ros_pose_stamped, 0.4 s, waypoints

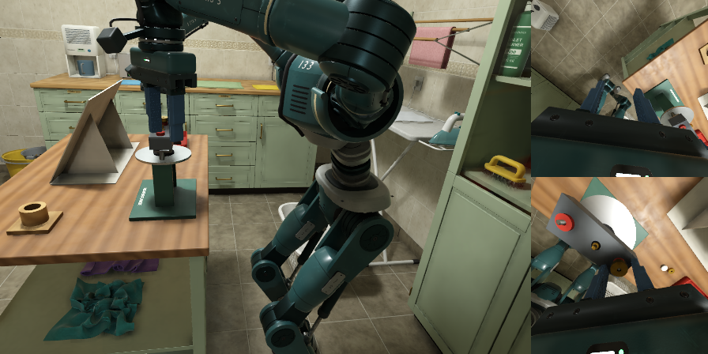R 475 -93 231, -1 0 -100, 83 -56 0, 41. L 421 318 315, 1 0 -100, 62 -79 1, 52. Base. Camera 353 859 469, -17 -90 -40, -99 16 6
right_pose: {position: {x: 0.4753, y: -0.0926, z: 0.2310}, orientation: {x: -0.883, y: -0.470, z: 0.002, w: 0.001}}
right_gripper: {position: 0.0411}
left_pose: {position: {x: 0.4215, y: 0.3179, z: 0.3154}, orientation: {x: 0.945, y: 0.326, z: 0.006, w: 0.001}}
left_gripper: {position: 0.0516}
base: {forward: 0.0000, left: 0.0000, turn_left: 0.000}

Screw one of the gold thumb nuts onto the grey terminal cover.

right_pose: {position: {x: 0.4752, y: -0.0926, z: 0.2311}, orientation: {x: -0.882, y: -0.471, z: 0.003, w: 0.002}}
right_gripper: {position: 0.0351}
left_pose: {position: {x: 0.4219, y: 0.3179, z: 0.3152}, orientation: {x: 0.945, y: 0.326, z: 0.005, w: -0.001}}
base: {forward: 0.0000, left: 0.0001, turn_left: 0.000}
